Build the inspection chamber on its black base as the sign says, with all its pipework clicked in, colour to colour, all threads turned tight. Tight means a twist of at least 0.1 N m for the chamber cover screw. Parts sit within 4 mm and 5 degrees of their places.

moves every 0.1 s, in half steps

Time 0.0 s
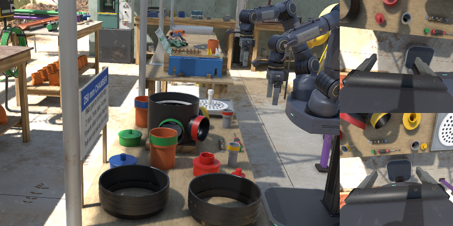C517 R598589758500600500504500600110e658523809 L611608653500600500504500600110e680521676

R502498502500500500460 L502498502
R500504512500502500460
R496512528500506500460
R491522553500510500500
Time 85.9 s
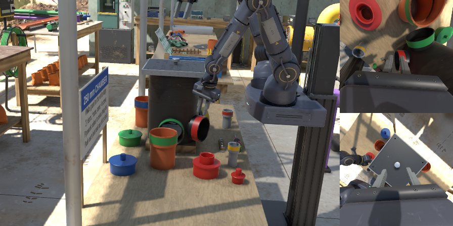C517 R514534728475594478434500575055e594500780 L543633675487596524415476548020e583506644

L564592559503440494500
L567582568497438490500
L570570576492436485500
L570554580490438482500
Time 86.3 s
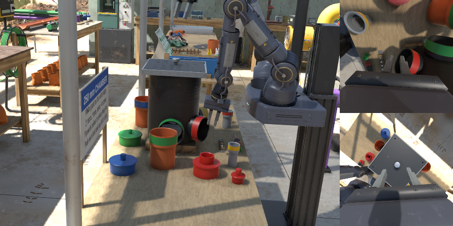C517 R514534728475594478434500575055e594500780 L555648687486598517402484512020e566514664

L568542580488442482500
L568538580486444482500
L558538575488450484500
L548542563492458487500
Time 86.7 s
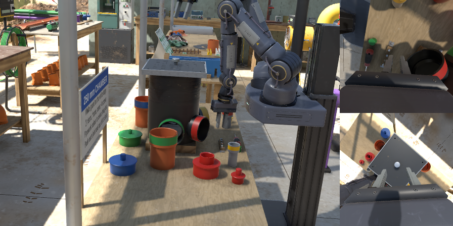C517 R514534729475594477434500575055e594500780 L569658705495600503404496471020e567520697

L534554543495468489500
L521564525497476494500
L511560512499484496500
L503544505500492498500
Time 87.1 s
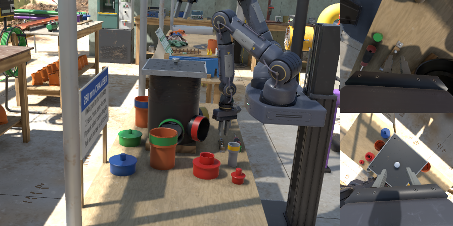C517 R514534729475594477434501575055e594500780 L572670710499600500410499456020e563533708

L502522502
hold
hold
hold
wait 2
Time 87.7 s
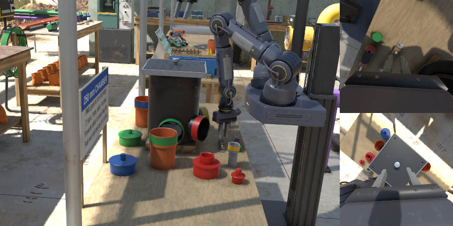C517 R514534729475594477434501575055e594500780 L572672710499600500410499456020e561536707

L500500498
hold
L500500498
hold
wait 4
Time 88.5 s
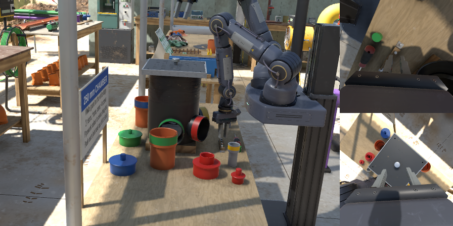C517 R514534729475594477434501575055e594500780 L572672710499600500410499456020e560536706

L502516500
L504534501
L504542501
L502536498
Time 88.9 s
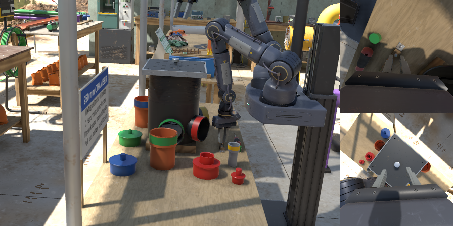C517 R514534729475594477434501575055e594500780 L572679710499600500410499456020e557543706

L504532501
L502526500
L502516500
hold
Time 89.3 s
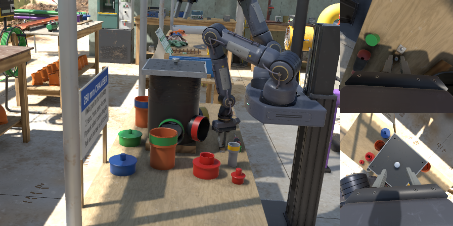C517 R514534729475594477434501575055e594500780 L573683710499600500410499456020e554549705

hold
hold
L500498498500500498480
hold
L500498500500500500500
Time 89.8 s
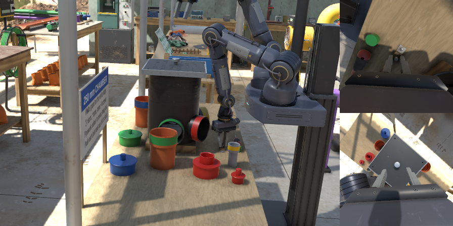C517 R514534729475594477434501575055e594500780 L573683710500600500410500456017e553549705

hold
hold
hold
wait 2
R506494503500500500465 L502482498
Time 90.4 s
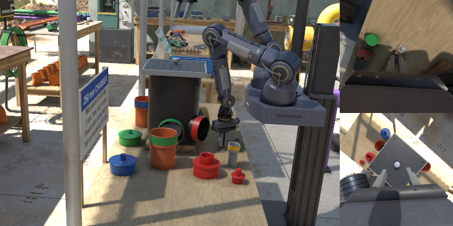C517 R514534729475594477434501575055e594500780 L573683710500600500410500456009e554549705

R509492509500498502500 L502460500
R517504521497496504500 L502434500
R526526532495494503500 L502416500
R536548545495492503500 L502400498
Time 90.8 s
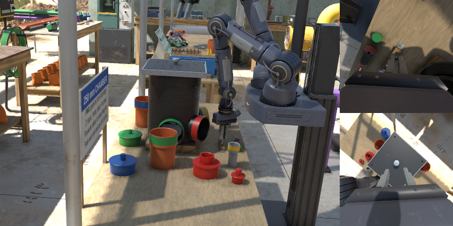C517 R516536733474593475433501574032e599498785 L573671710500600500410500456009e561535706

R545560557495490505500 L500390498
R549568565493490507500 L500384498
R553572570493488507500 L502384498e654404527
R553574570493488507500 L499384492
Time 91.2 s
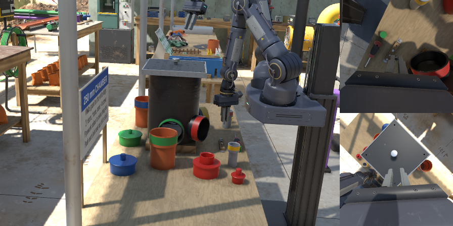C517 R526549746472591469427501569020e614496795 L573648710500600501410500456009e588513711

R553574570493488507500 L494386483500502502500
R553574568493488505500 L488388472500504502500
R553574570493488505500 L485390464499504504500
R551574566495486507500 L480394457501506504500
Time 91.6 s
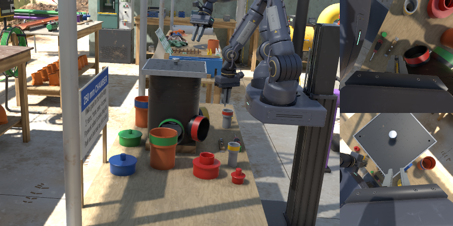C517 R536565760471588462422501562020e628496798 L571625705499600502409499458009e612499704

R552576564495486507500 L477398450501506504500
R553580558497484506500 L470402441501508506500
R553584556497480506500 L466406437501508506500
R554590546499476506500 L463412432503508506500
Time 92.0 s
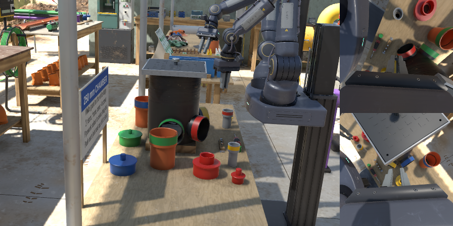C517 R547582773471585455415499553020e633495797 L565605695495600505407498463009e625492687

R555596538501474504500 L455414431503508506500
R553602524505472505500 L442418435501510506500
R553604511509468505500 L429420444499510506500
R547604496511466506500 L415432460499508504500
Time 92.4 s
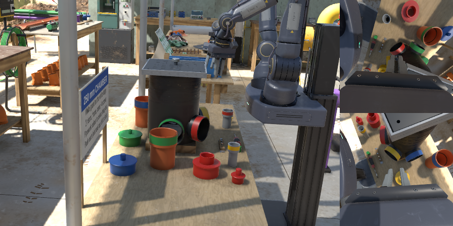C517 R557603778477585452407495535020e625497800 L554588683492599508405495469009e627490674

R542602486514464504500 L404442477500506502500
R538600471518462504500 L396456496498506500500
R534594460520462505500 L391468511496506499500
R529586452520464503500 L392480523496504497500
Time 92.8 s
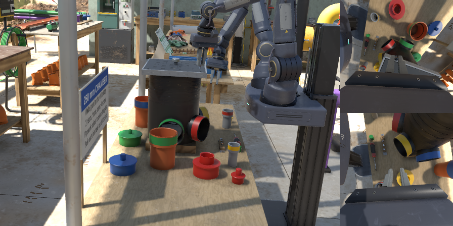C517 R565623773486589457401489509020e609502806 L534579681493600507404495473009e611492680

R524580445520464503500 L393488531496504497500
R519576436522464503500 L392492535496504497500
R517572434522466503500 L394494536496502497500
R515570435522468503500 L396494534496502497500
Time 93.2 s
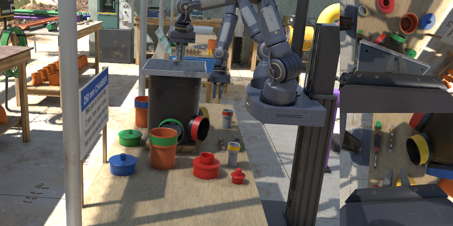C517 R569640761495595468402488482020e587510800 L511577688496600504403497476009e590501691

R517570434522466501500 L396492534496502497500
R515570433524466501500 L396492534496502497500
R513570433522466503500 L405494531496504497500
R515570433522466503500 L419498527
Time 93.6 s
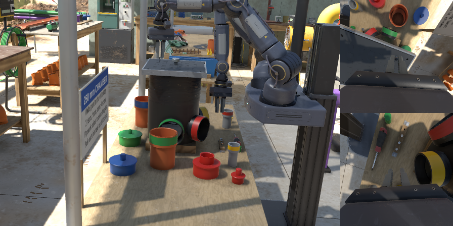C517 R572655748500599483410492458020e566520772 L490576695500600501403500477009e569517694

R515568435522466503500 L438502524498502500500
R512560441520470503500 L464512513
R511552449516474502500 L483520506
R509540463512482502500 L495514503
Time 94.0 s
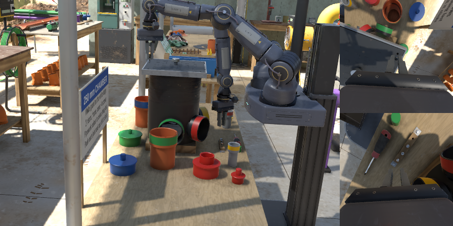C517 R574668736500600497421498439020e565531739 L481579698500600500402500478009e559528693

R507528477508488501500
R504514488
R501504496500498500500
hold
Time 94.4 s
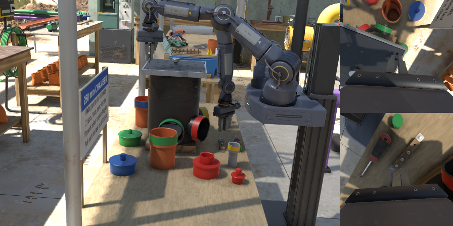C517 R575672732500600500424500435020e567535730 L480579698500600500402500478009e559529693

hold
R502500500
hold
hold
L504498501
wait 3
L504500501
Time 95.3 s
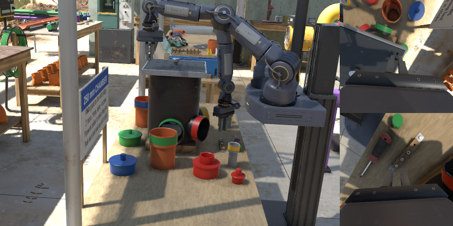C517 R575672733500600500424500434020e567535730 L480579698500600500402500478009e559528693

hold
hold
hold
R502516500
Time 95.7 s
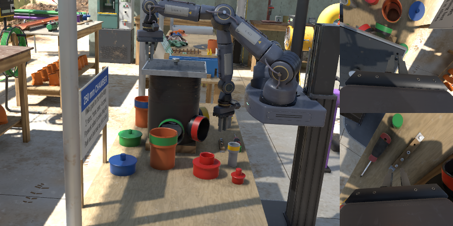C517 R575672733500600500424500434020e567535730 L481579699500600500402500478009e559528693

R502534500
R502544500e473548502
R500540500
R502534500
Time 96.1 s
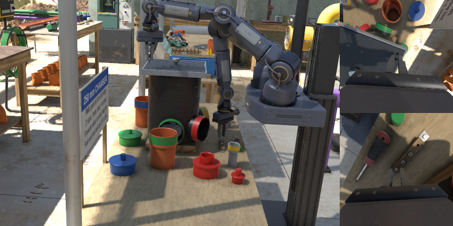C517 R574680733500600500424500435020e562544730 L481579699500600500402500478009e559528693

R502526500
R502516500
hold
hold
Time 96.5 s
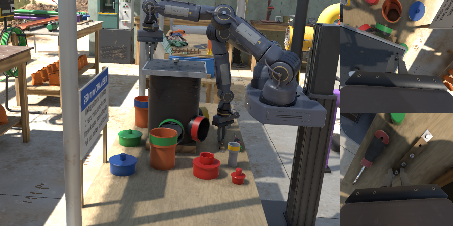C517 R575683733500600500424500434020e561548730 L481579699500600500402500478009e559528693

hold
R502498500500500500480
hold
hold
hold
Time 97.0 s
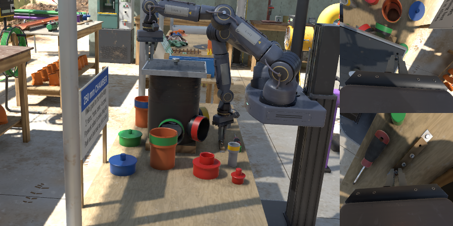C517 R575683733500600500424500434010e561548730 L481579699500600500402500478009e559528693

hold
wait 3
R500482500
R500462502
R500440512
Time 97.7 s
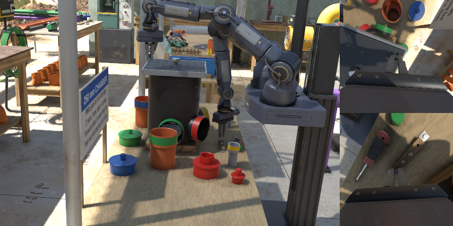C517 R574678733500600500424500434010e562544730 L481579699500600500402500478009e559528693

R501424522498498500500
R499410536496498497500
R497406548494496497500
R497402554494496497500
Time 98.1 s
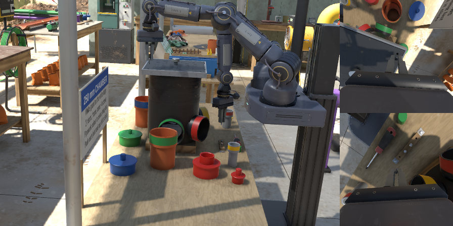C517 R574660741501600497426499433010e567526742 L481579699500600500402500478009e559528693

R497402554496496497500
R497402554496496497500
R497402552496496497500e586414577
R495400554496496497500e599422574 L502498500
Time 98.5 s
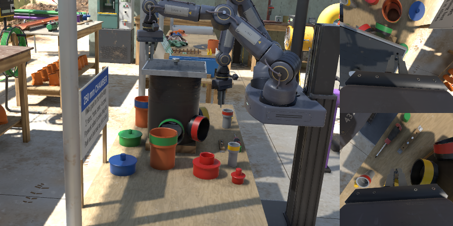C517 R573639752503600493428498431010e582506760 L481579699500600500402500478009e559528693

R495400552497496495500e605434569
R497402552495496495500e609448570
R495400552494494497500
R491400549496494497500
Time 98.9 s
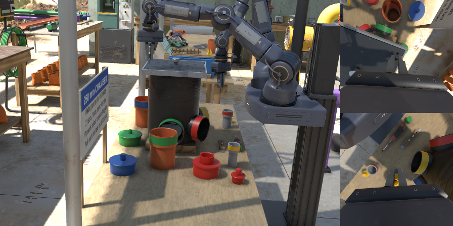C517 R572619763506599489430496429010e605495775 L481579699500600500402500478009e559528693

R488396545498492498500
R479396533500490500500
R469396520502486500500
R457394502504480503500
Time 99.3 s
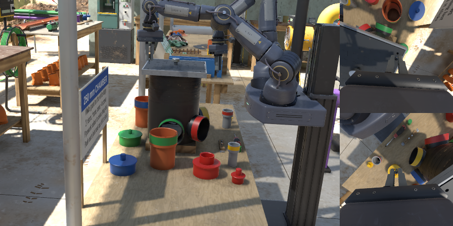C517 R567598769507599489436496423010e623493789 L481579699500600500402500478009e559529693

R450398485503476505500
R444406470505474505500
R439414459507474505500
R436418451509472507500
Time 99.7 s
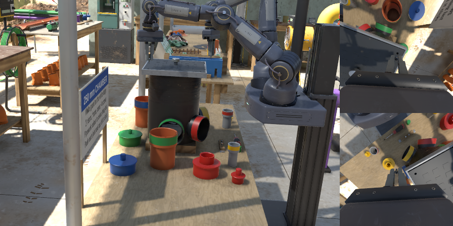C517 R555580763505600495451498413010e624493789 L481579699500600500402500478009e559528693

R438428449507474507500e467494449
R446450454505476507500
R457476462505480507500
R469510474503484505500
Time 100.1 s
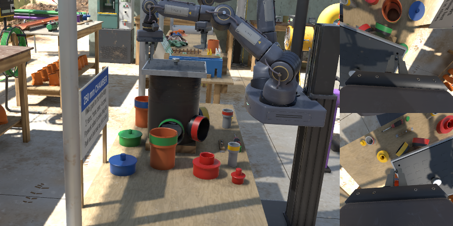C517 R545571755501600499466500406010e617492780 L480579699500600500402500478009e559529693

R480534483504488503500
R491542493502494502500
R499536496
R502520498
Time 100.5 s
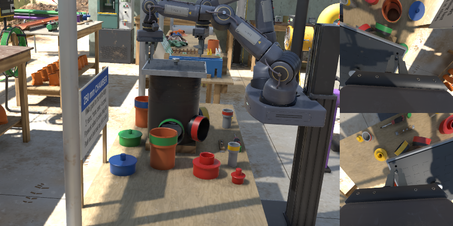C517 R543579753500600500470500405010e613493776 L481579699500600500402500478009e559528693

hold
R502500500
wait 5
R504508503 L500510498
R504518503 L498520498
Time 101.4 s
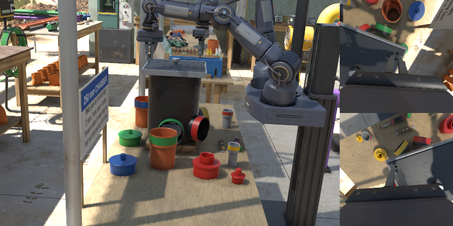C517 R543580754500600500469500405010e613493776 L480580699500600500402500478009e559529693

R504522503 L498524500
R502516500 L500518500
R502514500 L500516500
R502514500 L502514498
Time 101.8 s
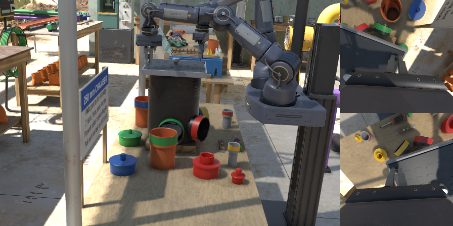C517 R543584754500600500469500405010e611493775 L480584699500600500402500478009e558530693

R502514500 L502514498
R502512498 L504512501
R502508498 L504508501
hold
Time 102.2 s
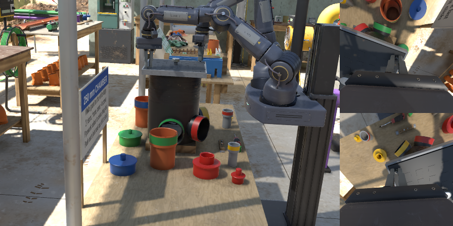C517 R543587754500600500469500405010e610493774 L480587699500600500402500478009e559530694

hold
hold
R502498500500498500510 L502498500500500500510
hold
hold
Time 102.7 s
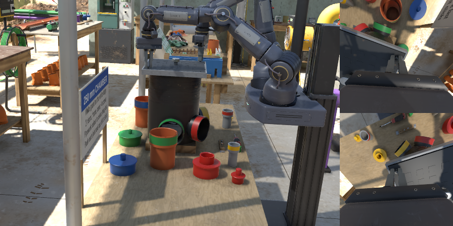C517 R543587754500600500470500405010e610493774 L480587699500600500402500478009e558530694

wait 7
R502500498
hold
hold
hold
R505502497 L502502500
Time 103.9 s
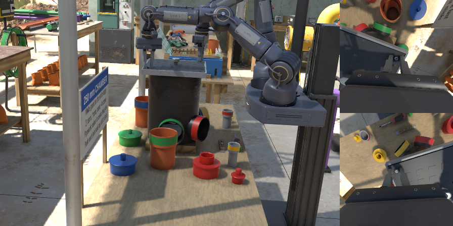C517 R543587754500600500470500405020e610493774 L480587699500600500402500478019e558530694

R505504495 L500506502
R503504496
R502502498 L502502500
hold
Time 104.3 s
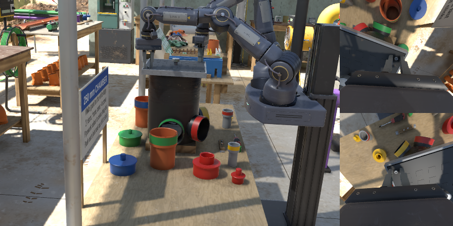C517 R543588754500600500470500405020e610493774 L479588699500600500402500478019e558530694

hold
R502498500500500500481 L502498498502500500481
hold
L502498498500500500500
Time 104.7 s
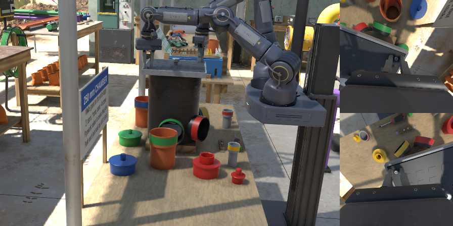C517 R543588754500600500470500405020e610493774 L479588699500600501402500478019e558530694

hold
hold
hold
hold
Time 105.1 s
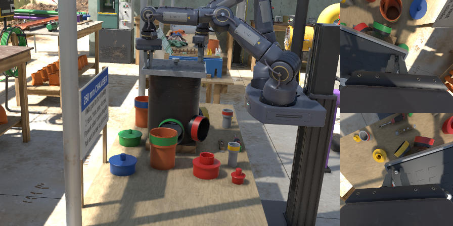C517 R543588754500600500470500405020e610493774 L479588699500600500402500478010e558530694

hold
hold
hold
R502498498498508500500 L502498500500506500500
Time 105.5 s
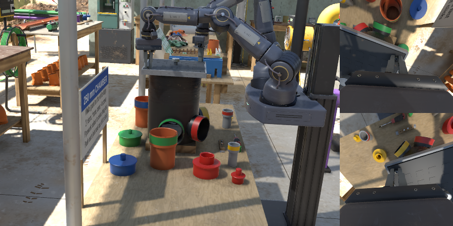C517 R543588754500600500470500405009e610493774 L479588699500600500402500478010e558530694

R502498498498546500500e502498484 L502498500500540500500
R502500498500588500500 L502500498500576500500
R502500498500612500500 L502500498502598500500e499500496
R502500498500614500500 L502500498502600500500
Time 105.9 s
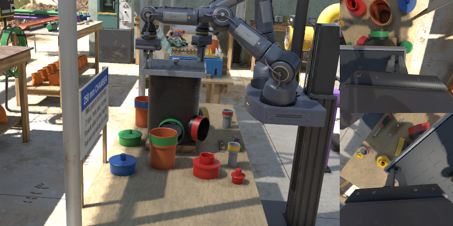C517 R543588754500600499427500432009e611493770 L480588699500600500403500522010e558530693

R502500498500614500500e505500462 L502500498500600500500
R502500498500616500500 L502500498500602500500
R502500498500616500500 L500500498502602500500
R502500498500616500500e502502454 L500500500502602500500
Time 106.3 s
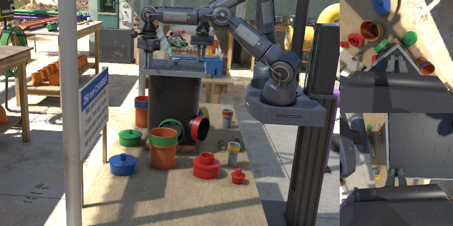C517 R543588754500600499400500506009e612493763 L480588699501600500441500581010e558529691

R502500498500616500500 L500500500500600502500
R502500500500614498500 L500500500500600502500
R502500500500614498500e500510441 L502500498500600500500
R502500500500614500500 L502500500502600500500
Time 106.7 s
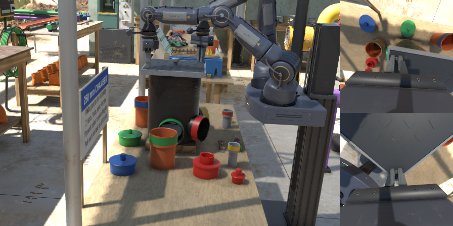C517 R543588753500600499435501576009e613494753 L479588699500600500507500600010e557529689

R502500500502616500500 L502500500502602500500
R502500500500616500500e498522431 L502500500500602500500
R502500500500616500500 L502500500500602500500
R502500500500616500500 L502500500502602500500
